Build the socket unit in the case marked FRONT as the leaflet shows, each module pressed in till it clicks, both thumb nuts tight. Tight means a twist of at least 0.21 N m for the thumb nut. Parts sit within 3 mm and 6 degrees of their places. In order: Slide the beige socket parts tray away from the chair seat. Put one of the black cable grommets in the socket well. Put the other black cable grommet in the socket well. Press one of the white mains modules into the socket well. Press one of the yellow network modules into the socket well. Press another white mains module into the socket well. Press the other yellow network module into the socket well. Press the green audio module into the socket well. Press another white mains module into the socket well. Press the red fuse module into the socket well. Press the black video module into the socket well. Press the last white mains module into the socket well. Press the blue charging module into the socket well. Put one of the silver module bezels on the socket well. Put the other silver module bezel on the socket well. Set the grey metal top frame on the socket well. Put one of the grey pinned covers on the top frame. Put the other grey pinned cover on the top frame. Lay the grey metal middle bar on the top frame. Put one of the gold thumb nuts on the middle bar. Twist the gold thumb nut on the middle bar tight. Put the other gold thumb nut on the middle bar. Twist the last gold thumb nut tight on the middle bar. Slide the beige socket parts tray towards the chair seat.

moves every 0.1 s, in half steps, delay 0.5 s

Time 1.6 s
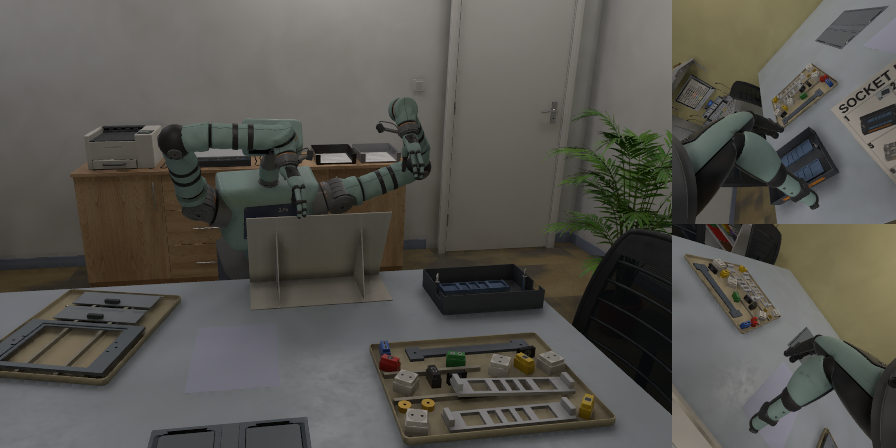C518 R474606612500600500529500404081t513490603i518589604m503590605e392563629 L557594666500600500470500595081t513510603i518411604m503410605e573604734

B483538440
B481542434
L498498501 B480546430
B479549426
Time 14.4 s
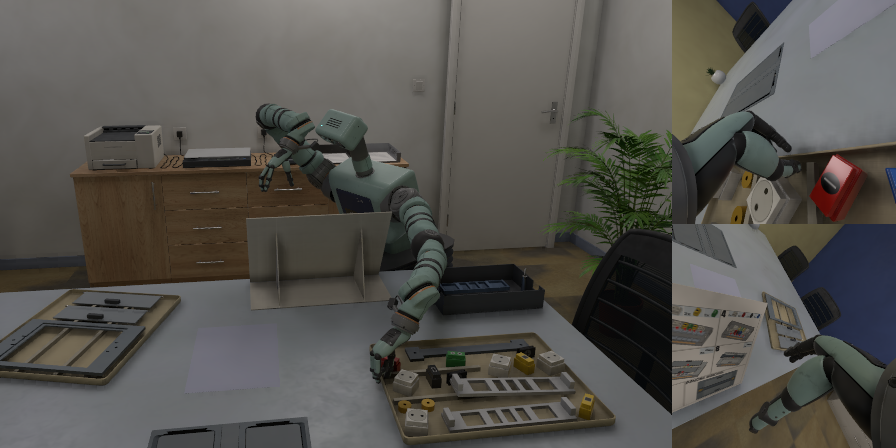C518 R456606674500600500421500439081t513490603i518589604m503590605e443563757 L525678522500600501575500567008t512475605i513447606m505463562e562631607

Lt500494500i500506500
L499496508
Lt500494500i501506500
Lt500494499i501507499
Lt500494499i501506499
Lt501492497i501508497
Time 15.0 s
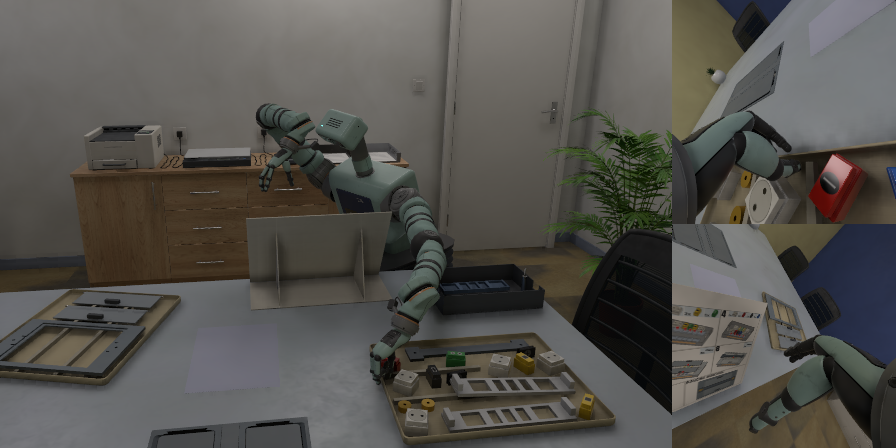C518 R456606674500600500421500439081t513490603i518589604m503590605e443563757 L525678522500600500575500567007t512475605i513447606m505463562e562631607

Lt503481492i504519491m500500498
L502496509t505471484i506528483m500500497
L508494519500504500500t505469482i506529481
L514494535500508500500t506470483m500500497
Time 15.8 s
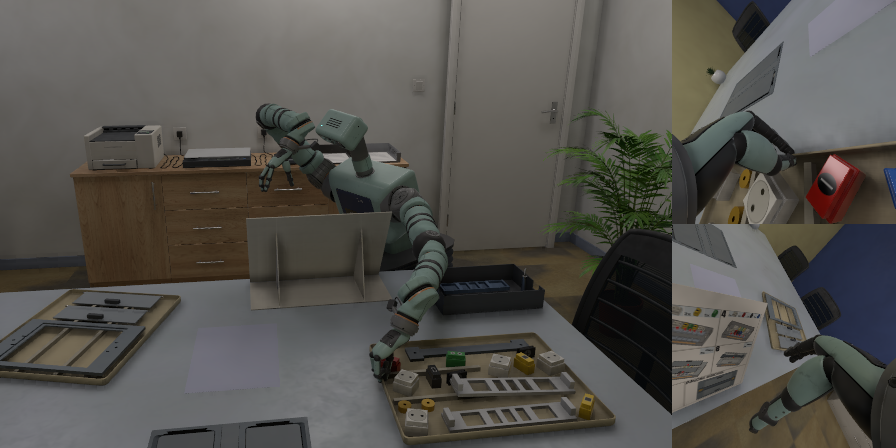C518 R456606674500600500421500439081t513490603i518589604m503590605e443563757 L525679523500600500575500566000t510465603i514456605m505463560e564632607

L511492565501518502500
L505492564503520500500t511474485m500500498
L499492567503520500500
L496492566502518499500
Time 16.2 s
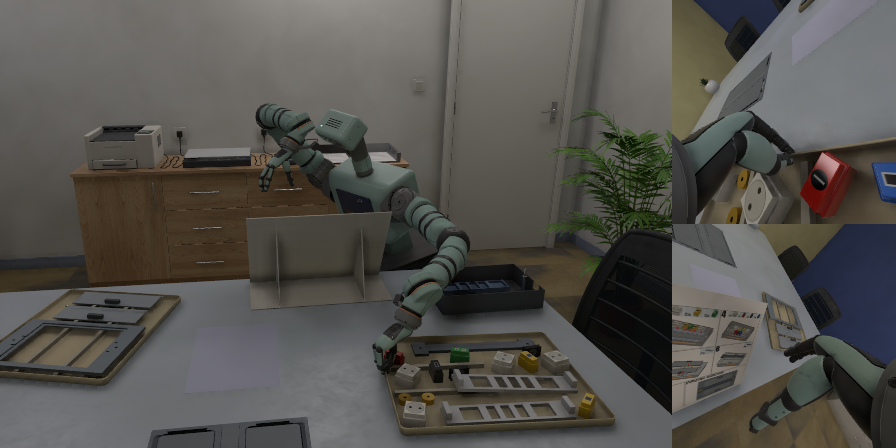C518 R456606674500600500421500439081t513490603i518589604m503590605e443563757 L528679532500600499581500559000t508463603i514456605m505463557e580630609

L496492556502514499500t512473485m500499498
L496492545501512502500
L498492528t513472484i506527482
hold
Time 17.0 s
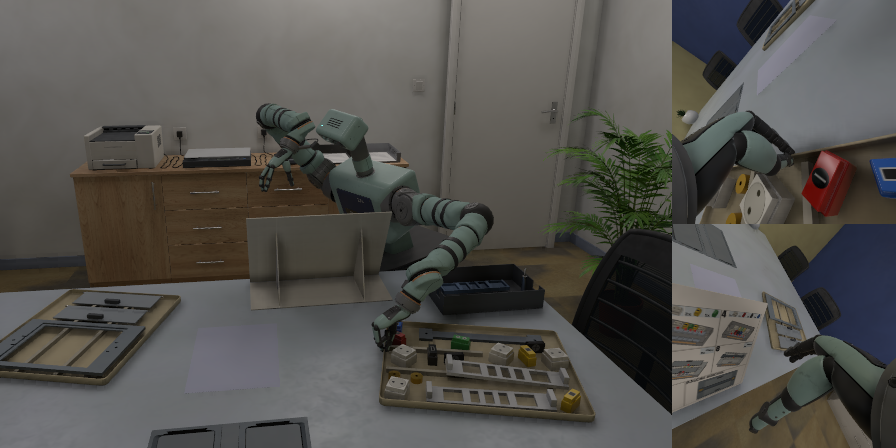C518 R456606674500600500421500439081t513490603i518589604m503590605e442563757 L529679555500600500592500538000t508464603i514458604m505462553e597615616

L453492537500516500500e485518489
L444492545500520500500t515470482i506524484
L438492548500520500500
L437492546501518502500
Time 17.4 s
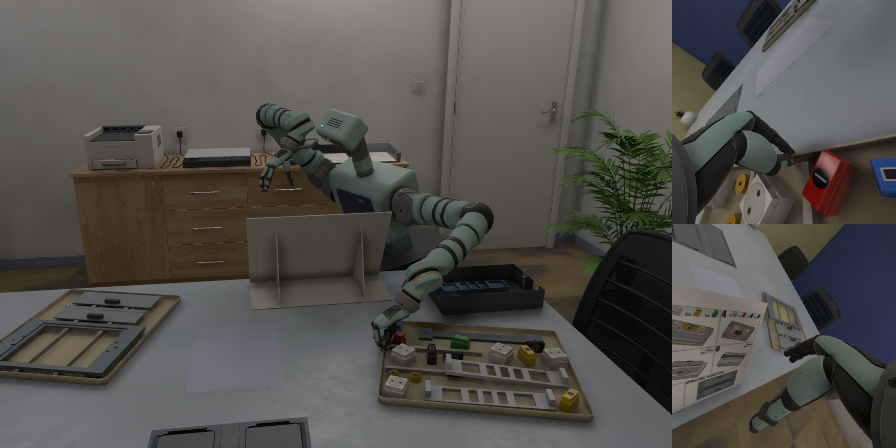C518 R456606674500600500421500439081t513490603i518589604m503590605e442563757 L529679556500600500593500538000t508465603i514458604m505462552e597614617

L437492546501518502500i506522486
L438494548498518501500
L437494546498516501500
L438492545501514502500t515467481i505521487
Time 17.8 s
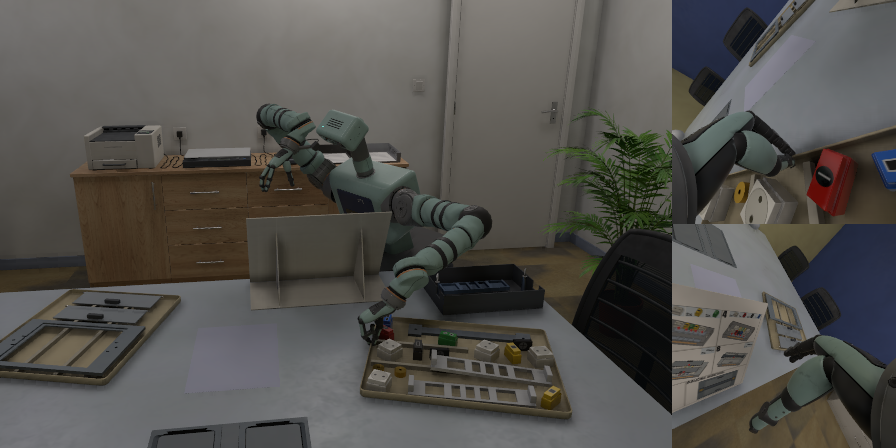C518 R456606673500600500421500439081t513490603i518589604m503590605e442563757 L520679563501600500597499525000t509467604i515460604m505462552e595616615

L437494543501510502500
L439494542
L446494538500504503500
L456494532
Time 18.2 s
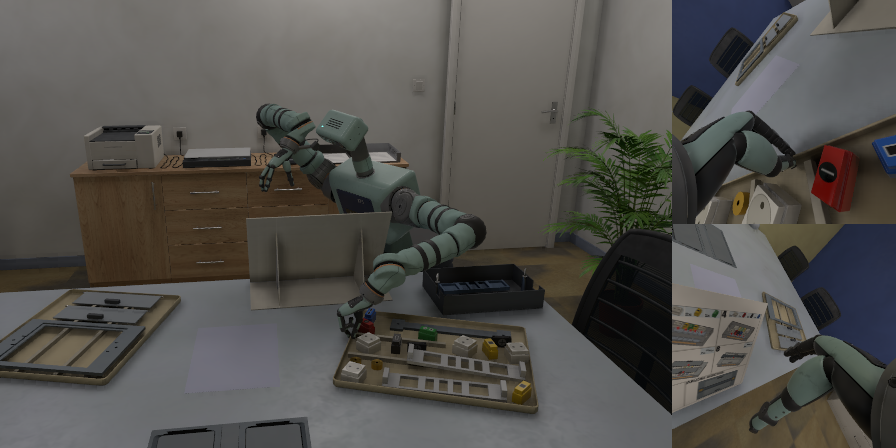C518 R456606674500600500421500439081t513490603i518589604m503590605e442563757 L507679572501600499599499512000t510468604i515460604m505462552e591622613

L474494519
hold
hold
hold
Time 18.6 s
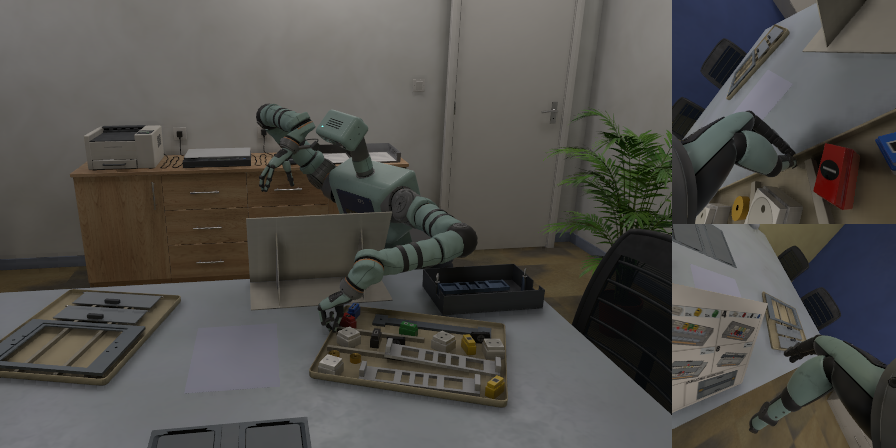C518 R456606674500600500421500439081t513490603i518589604m503590605e442563757 L495678580501600500600499506000t511468604i515460604m505462552e585627610

L495492504500500500500t512474487i504517491
Lt504491497i501506497
Lt500501500i500499500
Lt500501500i500499500
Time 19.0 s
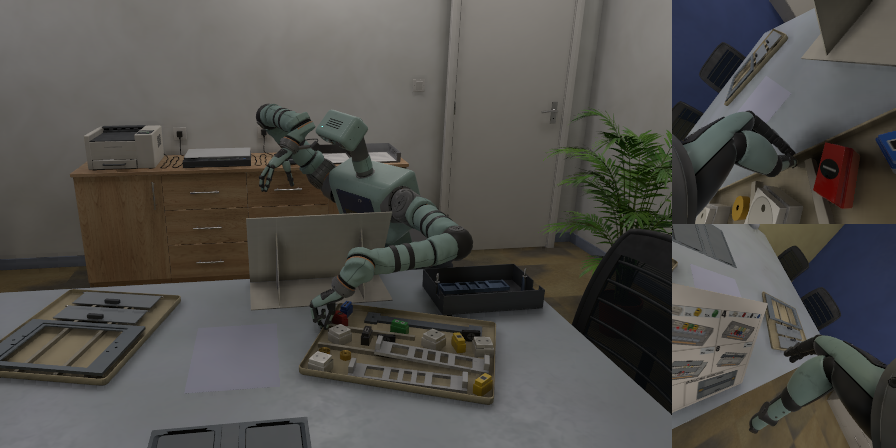C518 R456606674500600500421500439081t513490603i518589604m503590605e442563757 L491678583500600500600500505000t511468604i515460604m505462552e582629609

Lt501501500i500498500
Lt501500499i499497500
Lt502503499i499493500m500500501
L500490503t503503499i499491501m500500502
L500466503t504503500i499492502m500501506
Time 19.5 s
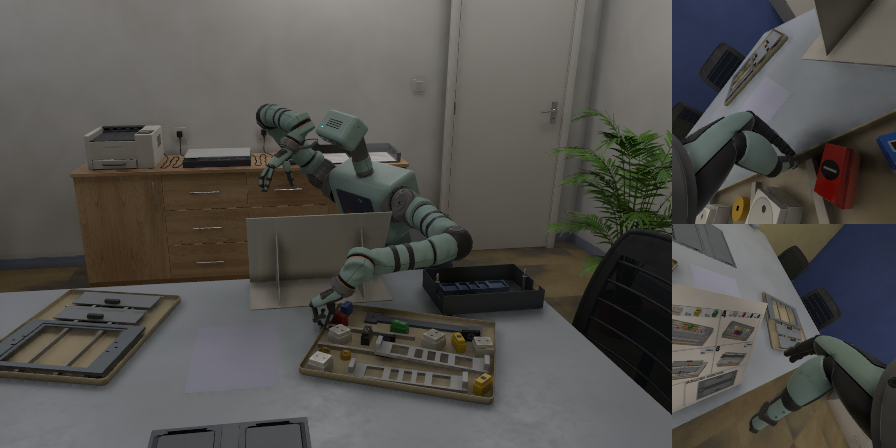C518 R456606674500600500421500439081t513490603i518589604m503590605e442563757 L491678583500600500600500505000t510470604i514460604m505462552e582629609

L501436504i499494501m500503506
L503408503t501500501m500501506
L507388505500498500500t500499500m500499503
L519384513500484500500i500499500m500499503
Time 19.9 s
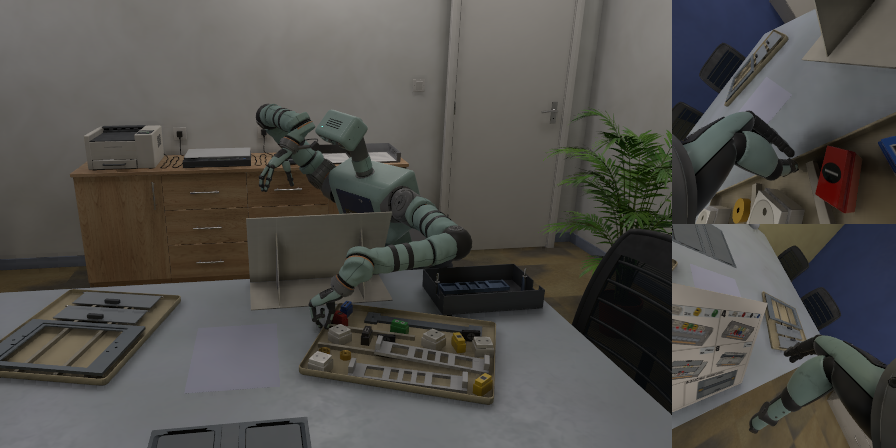C518 R456606674500600500421500439081t513490603i518589604m503590605e443563757 L490678583500600500600500505001t510473604i514457604m505462552e582629609

L533386520500468500500
L545392528502456499500
L555398534502448499500m500500501
L558400537500444500500
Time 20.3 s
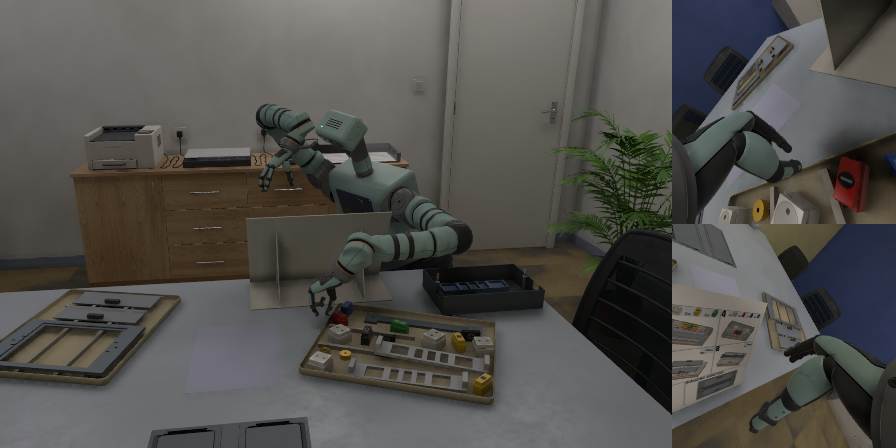C518 R456606674500600500421500439081t513490603i518589604m503590605e443563757 L490666583500600500600500505007t513476604i513448605m505464559e582624609

L557400536500444500500
L558402534502444499500
L558402534502444499500
L558400534502444499500
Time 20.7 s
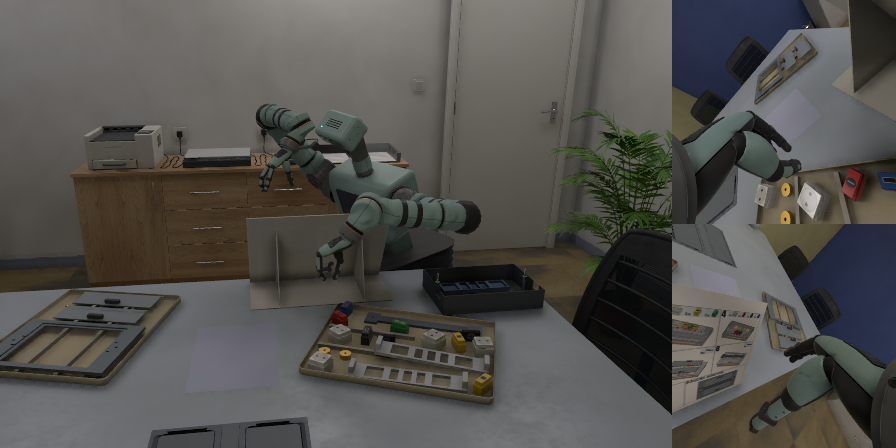C518 R456606674500600500421500439081t513490603i518589604m503590605e443563757 L497642586500600500596500527007t513475604i513447605m505463561e589610614

L557404536502444499500e466520469
L549418529500452497500e453522461
L537436521500464497500e451510468
L519464513499482498500
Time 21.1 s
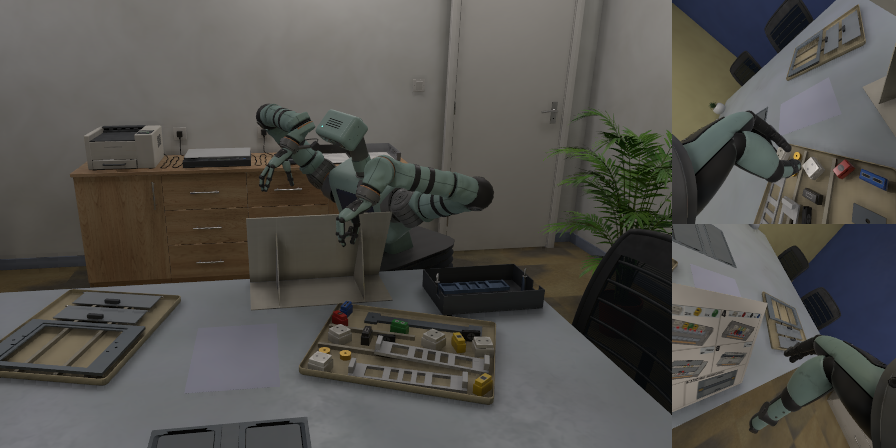C518 R456606674500600500421500439081t513490603i518589604m503590605e443563757 L509620594500600500577500564007t513475604i513447605m505463562e598598623

hold
L501496502500500497500
hold
hold
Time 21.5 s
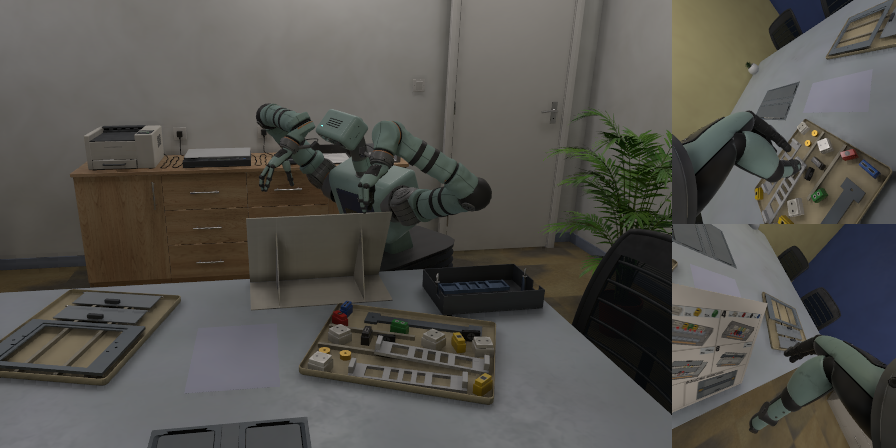C518 R456606674500600500421500439081t513490603i518589604m503590605e443563757 L521601601499600501545500589007t513475604i513447605m505463562e594599620

hold
hold
hold
L500498503
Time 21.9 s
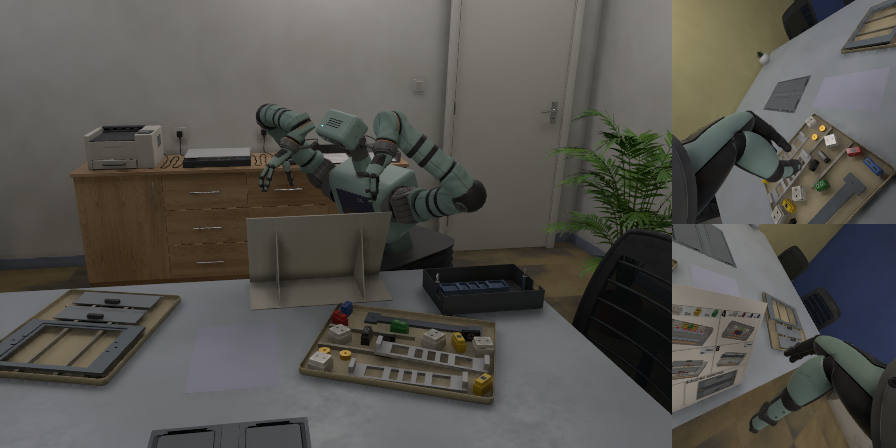C518 R456606674500600500421500439081t513490603i518589604m503590605e443563757 L524596602499600500537500593007t513475604i513447605m505463562e591599618

hold
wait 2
B500499503
B501496510
B503493521
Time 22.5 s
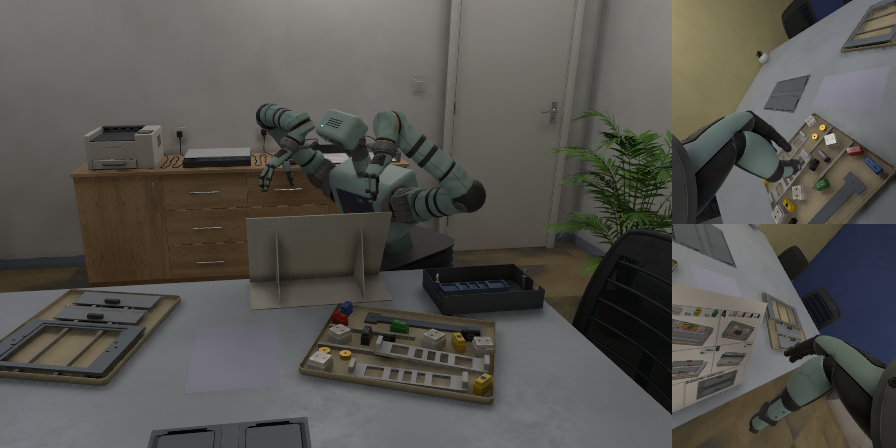C518 R456606674500600500421500439081t513490603i518589604m503590605e443563757 L524596602500600500538500593007t513475604i513447605m505463562e591599618

B505489533
B506485544
B508481553
B509479561
B510477567
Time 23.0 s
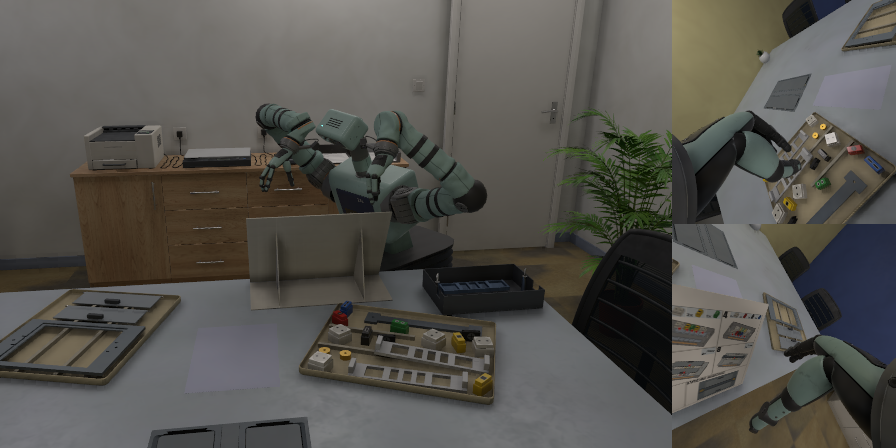C518 R457606673500600500422500438081t513490603i518589604m503590605e442563756 L525597602500600500536500593007t513475604i513447605m505463562e592599619

B511475572
B512474576
B512473577
B512473577
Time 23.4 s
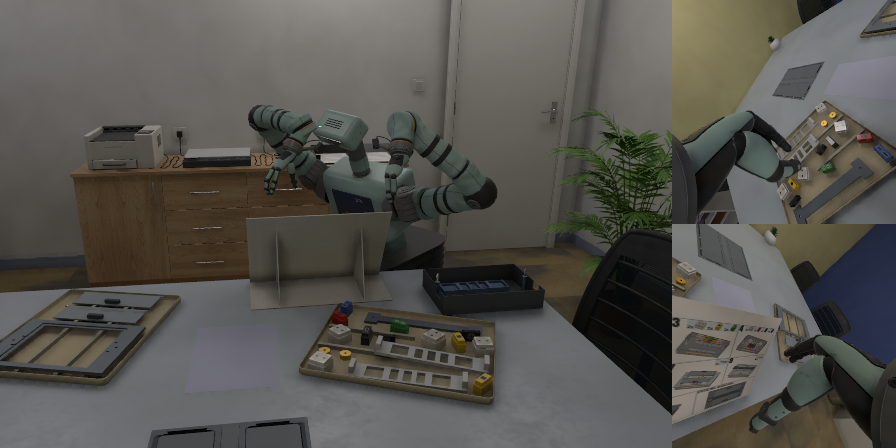C518 R461606664500600500430500428081t513490603i518589604m503590605e436563745 L538597603500600500524500597007t513475604i513447605m505463562e602599628

B512475575
B511476570
B509478565
B508480558
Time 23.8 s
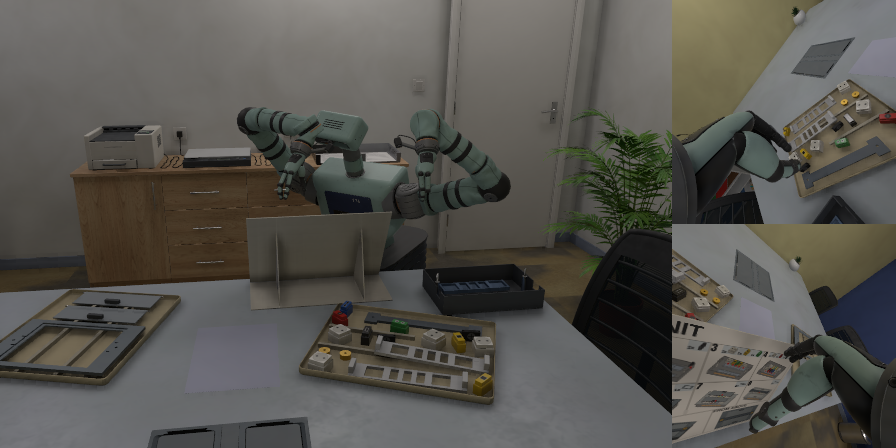C518 R471606652500600500448500415081t513490603i518589604m503590605e429563725 L560597608500600500503500600007t513475604i513447605m505463562e617599647

B507483549
B506486540
B505490529
B503494518
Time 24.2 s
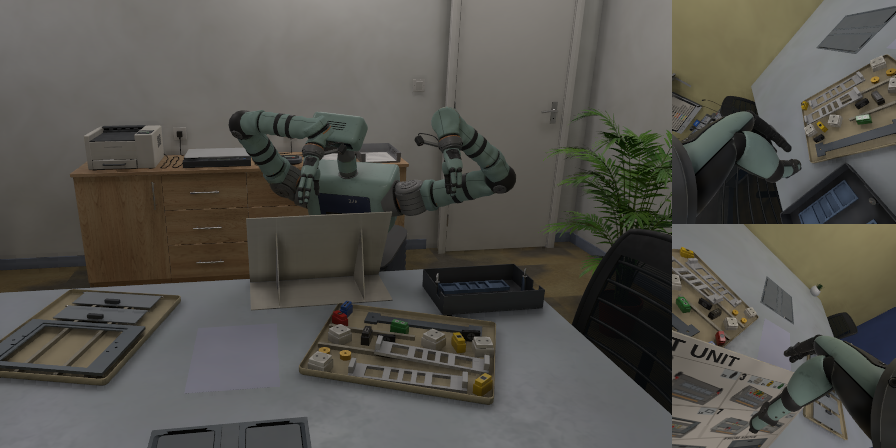C518 R484606641500600500468500405081t513490603i518589604m503590605e427563703 L580597619500600500480500598007t513475604i513447605m505463562e627599670

hold
hold
hold
hold
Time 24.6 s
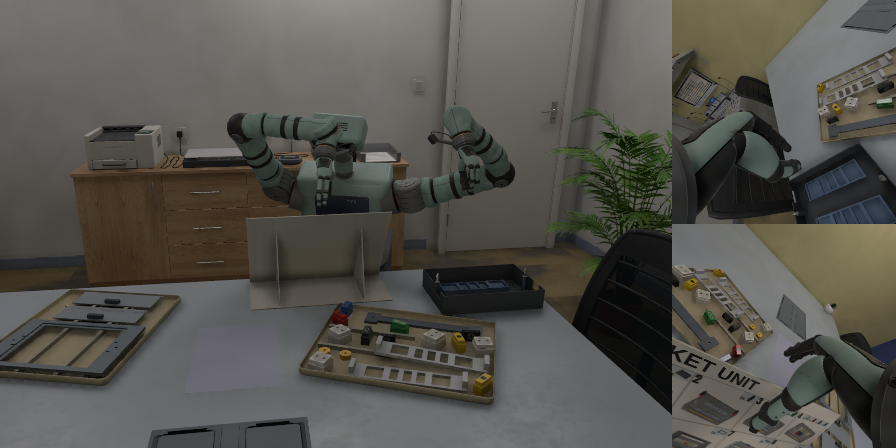C518 R494606636500600500483500401081t513490603i518589604m503590605e428563688 L593596629500600500465500594007t513475604i513447605m505463562e631599686

hold
Li500499500
Lt500504501i500493502m500500505
Lt499516502i500481502m499495521
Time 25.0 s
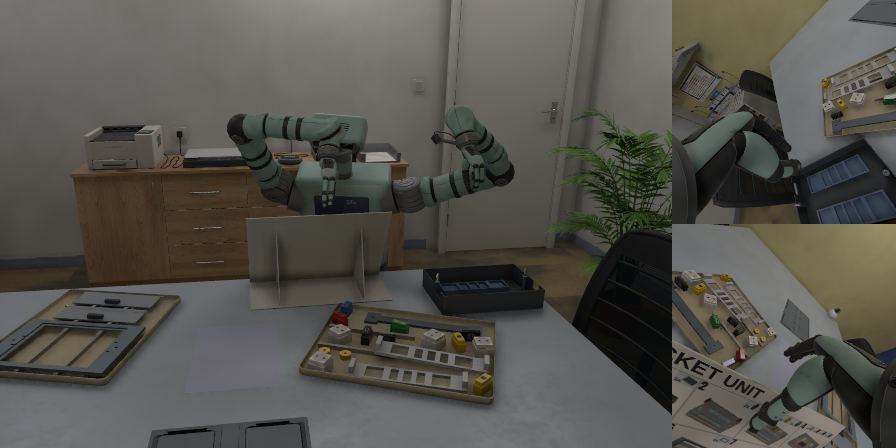C518 R496606635500600500486500401081t513490603i518589604m503590605e429563685 L595597631500600500462500592007t513475604i513447605m505463562e632599690

Lt500528501i501472501m497474538
Lt500531499i504471498m498452538
Lt500523497i503480497m500451523
Lt500513497i503490498m500467507
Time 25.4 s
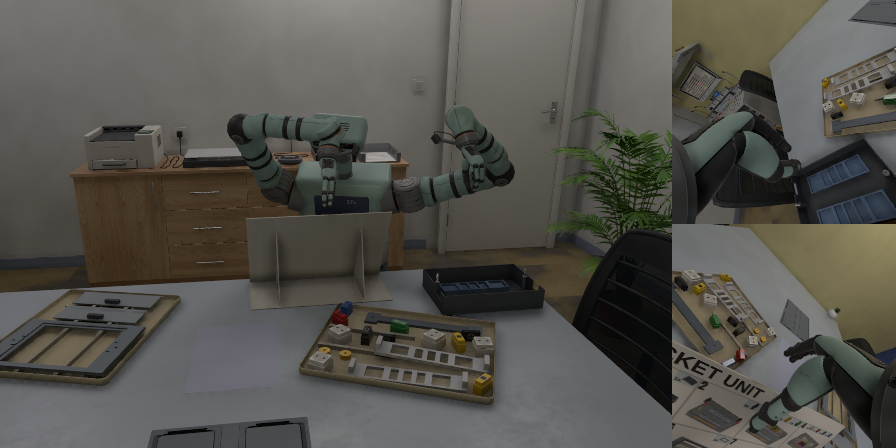C518 R496606635500600500486500401081t513490603i518589604m503590605e429563685 L595597631500600500462500592007t513475604i513447605m505463562e632599690

Lm500486500
hold
Li501499500
L494502490503502503500
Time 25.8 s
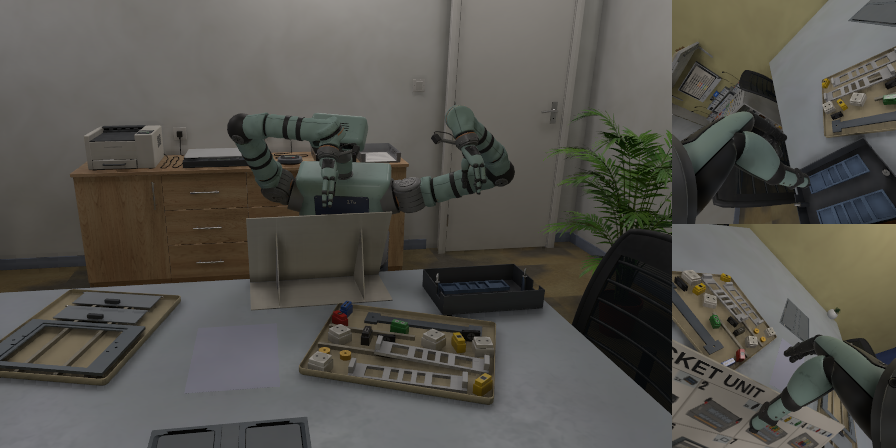C518 R496606635500600500486500401081t513490603i518589604m503590605e429563685 L595597631500600500462500593053t513498606i514421607m504444599e632599690

L485518460506510508500
L476540423509518513500e486524446
L468564385510524518500e477534430
L463590355506528516500e468548417
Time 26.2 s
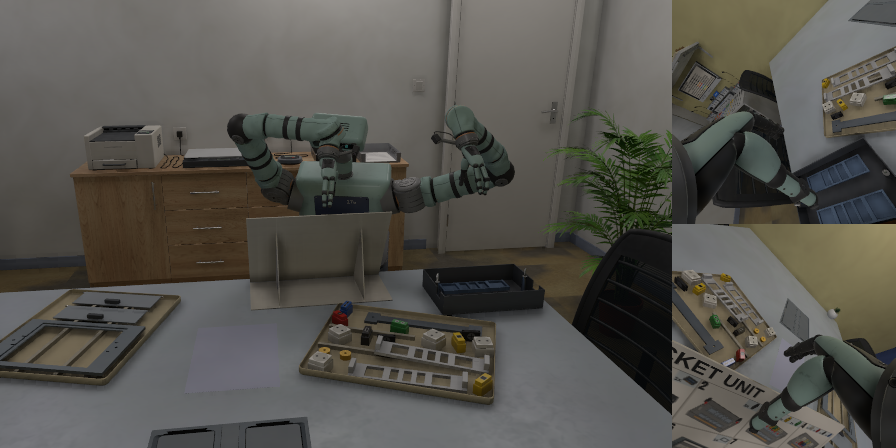C518 R496606635500600500486500401081t513490603i518589604m503590605e429563685 L595597631500600500462500593081t512510603i517412605m504411606e632599690

L463616340498532510500e461564415
L469636340488532502500e457574419
L477644356484530493500e457578434
L486634385480528486500e460570447
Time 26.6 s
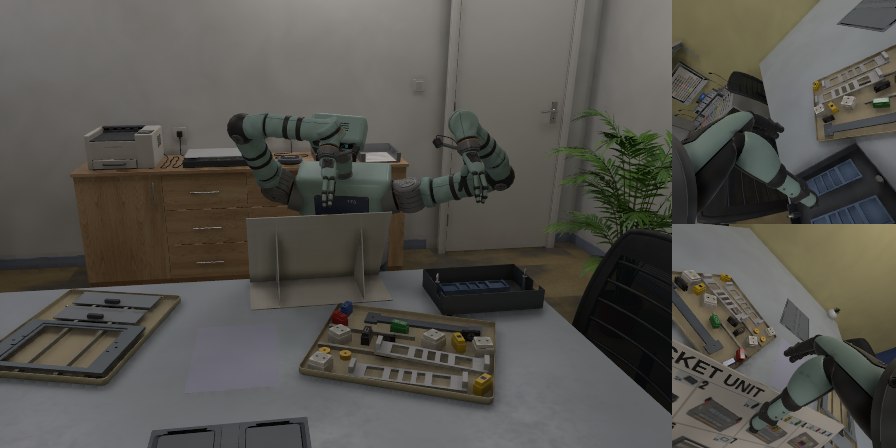C518 R496606635500600500486500401081t513490603i518589604m503590605e429563685 L592601622494600505469493595081t512511603i518411604m503411606e630601683

L492610420481522484500e469558466
L497570453487514488500e478538477
L497528481491506492500
L499506498
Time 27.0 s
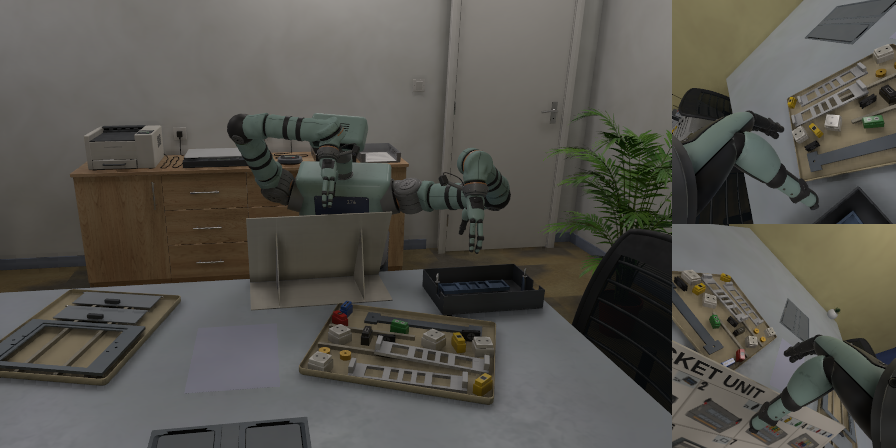C518 R496606635500600500486500401081t513490603i518589604m503590605e429563685 L585626588488599510492489599081t512511603i518411604m503411606e621614665

hold
hold
L498496501500500500500
hold
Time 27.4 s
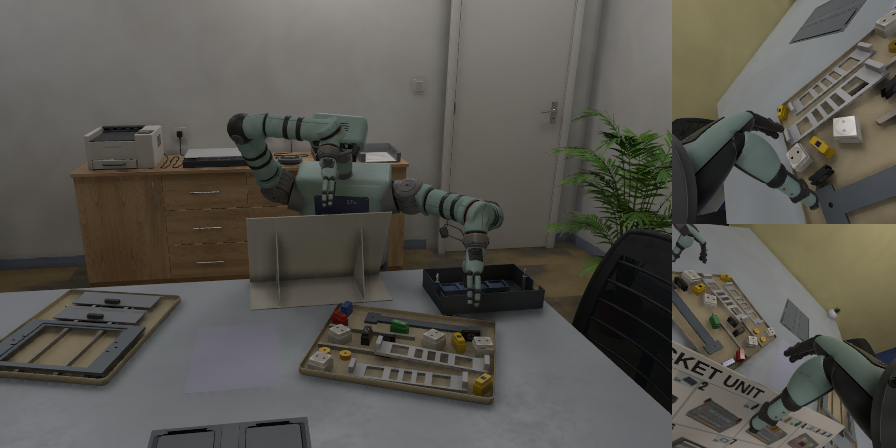C518 R496606635500600500486500401081t513490603i518589604m503590605e429563685 L583650569498600502508498600081t513511603i518411604m503411606e615625657

L498498504t500496501i500504501m500504499
L500502506t500490501i500510501m500510499
L501506504t500488501i500514501m500511500
L501508504t500486500i500512500m500512500
